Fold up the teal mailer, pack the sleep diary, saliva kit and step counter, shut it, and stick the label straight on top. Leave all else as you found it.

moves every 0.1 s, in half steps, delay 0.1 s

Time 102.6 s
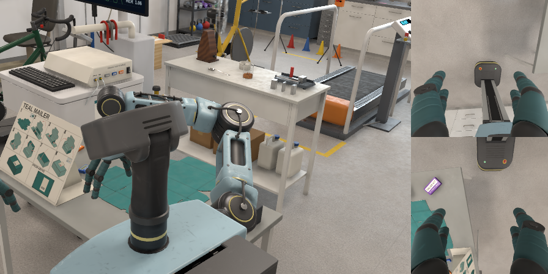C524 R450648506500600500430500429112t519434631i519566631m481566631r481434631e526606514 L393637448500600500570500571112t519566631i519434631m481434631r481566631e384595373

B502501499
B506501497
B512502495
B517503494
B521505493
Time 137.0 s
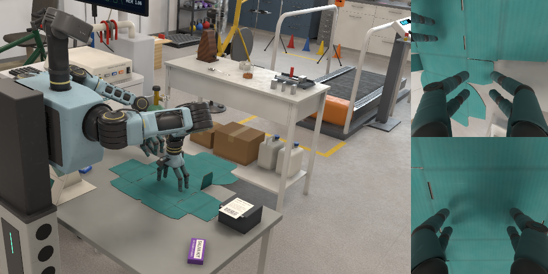C524 R483729652500600500422500563102t518441631i519559631m481559631r481441631e503633590 L459723704534590472431544557035t519526631i519475631m481474631r481526631e376639696

L498498500
hold
hold
hold
R500502498 L500502496
R498512498 L501518494
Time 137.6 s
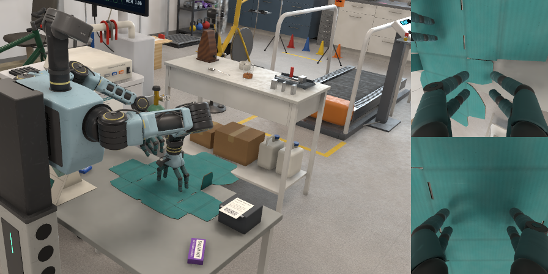C524 R483729652500600500423500563102t518441631i519559631m481559631r481441631e503633590 L459723704534590472431544557035t519526631i519475631m481474631r481526631e377638696

R498524498 L503536492
R498528498 L503546492
R500528498 L503542494
R500520498 L507526491
R498516498 L513512487
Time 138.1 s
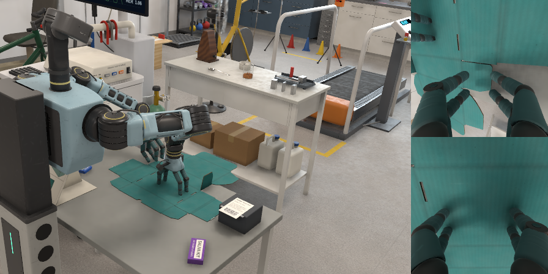C524 R483733652500600500423500563102t518441631i519559631m481559631r481441631e502636591 L460730703534590472431544557035t519526631i519475631m481474631r481526631e379644694

L515504487
L513500489
Rr500501500 L511500489r500498500
Rt500501501 L509498491t500497499i500504499m500504499r500495499
L507496493t500493498i500509498m500509498r500490498
